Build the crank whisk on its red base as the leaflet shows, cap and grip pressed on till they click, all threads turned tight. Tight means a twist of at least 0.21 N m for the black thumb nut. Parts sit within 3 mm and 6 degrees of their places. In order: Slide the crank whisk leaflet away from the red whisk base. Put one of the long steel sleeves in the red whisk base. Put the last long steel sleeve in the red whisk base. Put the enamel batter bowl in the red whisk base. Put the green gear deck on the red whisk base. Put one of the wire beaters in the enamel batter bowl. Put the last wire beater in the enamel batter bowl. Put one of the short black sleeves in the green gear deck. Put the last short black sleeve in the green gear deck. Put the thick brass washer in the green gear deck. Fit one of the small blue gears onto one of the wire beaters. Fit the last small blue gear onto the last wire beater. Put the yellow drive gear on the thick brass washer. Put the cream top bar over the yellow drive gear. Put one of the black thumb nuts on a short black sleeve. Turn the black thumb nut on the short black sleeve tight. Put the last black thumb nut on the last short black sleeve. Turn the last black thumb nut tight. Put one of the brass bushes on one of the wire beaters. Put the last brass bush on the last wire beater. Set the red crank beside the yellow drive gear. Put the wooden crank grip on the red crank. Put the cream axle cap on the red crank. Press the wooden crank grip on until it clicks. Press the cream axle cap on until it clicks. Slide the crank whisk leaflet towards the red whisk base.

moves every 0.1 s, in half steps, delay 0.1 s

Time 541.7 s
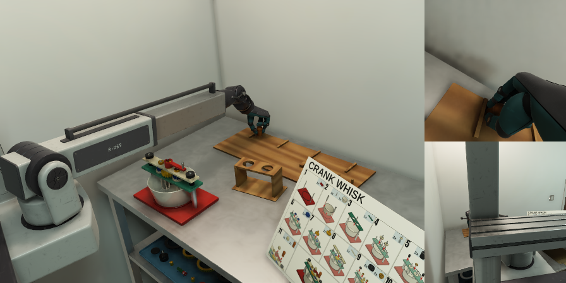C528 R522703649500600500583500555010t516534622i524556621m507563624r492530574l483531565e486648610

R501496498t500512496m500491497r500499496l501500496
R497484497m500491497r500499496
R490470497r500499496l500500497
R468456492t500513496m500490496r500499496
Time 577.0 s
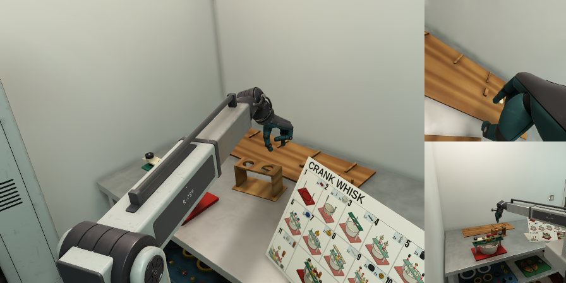C528 R536676564498600500583502556019t515520622i515572623m506536587r492531579l482532570e503624522

R599552506501500496500m500500501
R598552503t499497501m500501502l500501501
R591552500
R581546499
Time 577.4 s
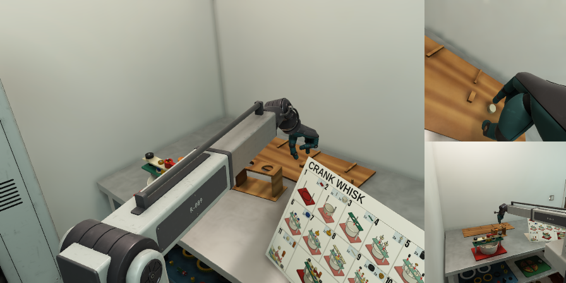C528 R556687566499600500583501556019t515521622i515573623m506536587r492531578l482532570e521634525

R561536498
R540522499500500497500
R523512498
hold
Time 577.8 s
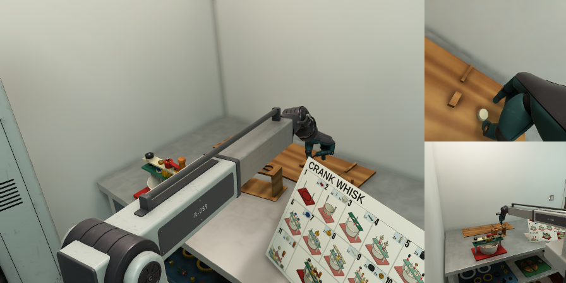C528 R568694566500600499583500556020t515521622i515574623m506537587r492531578l482532570e533641526

R503500500
hold
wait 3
R500498497
hold
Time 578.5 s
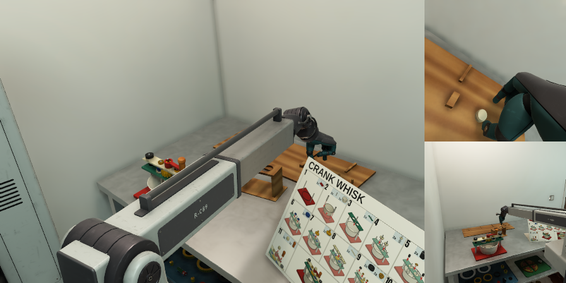C528 R568695566500600500583500556020t515521622i515574623m506537587r492531578l482532570e534641526

hold
hold
R502512501502500501500
R502526501
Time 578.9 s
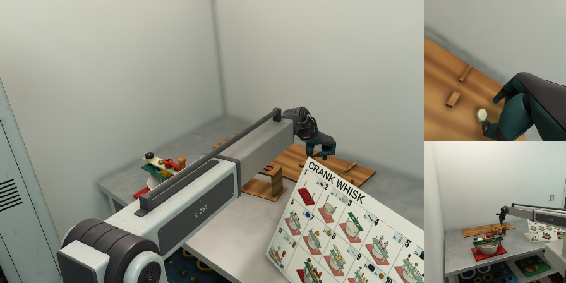C528 R568695566500600500583500556020t515521622i515574623m506537587r492531578l482532570e534641526

R502538501
R500538500
R501530498500502500500
R501518498
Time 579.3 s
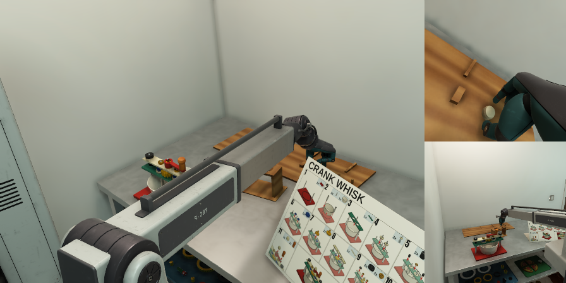C528 R568702566500600500583500555020t515521622i515574623m506537587r492531578l482532570e534647527

hold
hold
R501500498
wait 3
Rt500504500i500497500
Rt500506500i500496500
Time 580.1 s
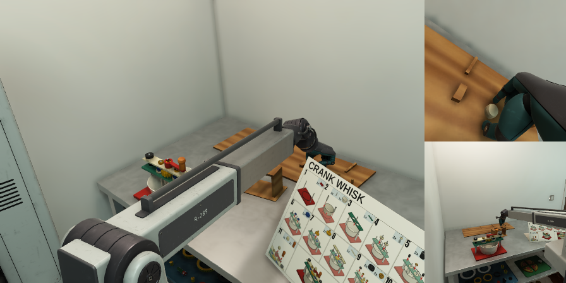C528 R568704566500600500584500555019t515521622i515574623m506537587r492531578l482532570e534650527

Ri500496500
Rt500505500i500495500
Rt500504500i500495500
Rt500504500i500495499
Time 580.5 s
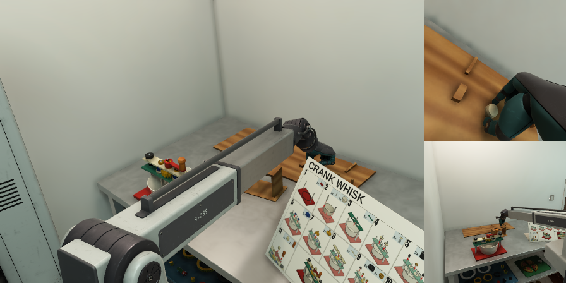C528 R568704566500600500584500555010t515527622i515568623m506537587r492531578l482532570e534650527

Rt500504500i500495499
Rt500501500i500499500
Rt501506498i501495499m500499498r500500499l501500499
Rt501511496i502490498m500498496r500499496l501499496
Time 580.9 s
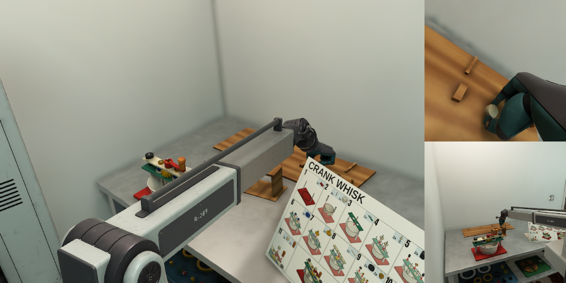C528 R568704566500600500584500555008t515529622i515566623m506537587r492531578l482532570e534650527

Rt501513495i502486497m500498496l502499496
Rt501512496m500498496r500499496l502499496
Rm500498496r500499496l502500496
Rm500498496r500499496l501499496
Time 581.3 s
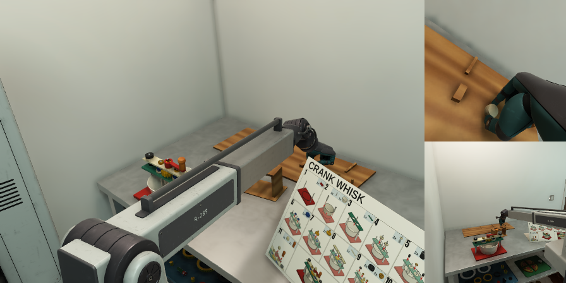C528 R568704566500600500584500555004t515530621i516565622m506534583r492530574l483531565e534650527

Rm500499496r500499496l501499496
Rm500499496r500499496l500499496
Rm501499496r500499496
R498490499m501499496r500499496l500500497
R492476501m500499496r500499496
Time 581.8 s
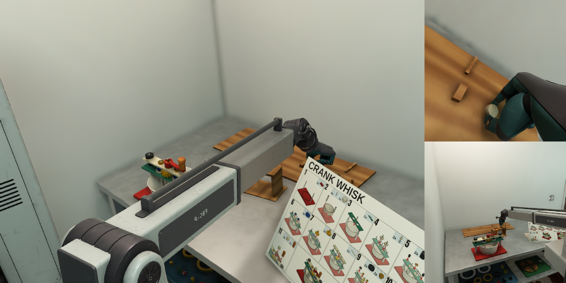C528 R568704566500600500584500555004t515530622i515564622m507533577r492529569l483530560e534650527

R470462501m500499496r500500496l500501498
R443456503
R422454503m500500497r500500497
R412450506
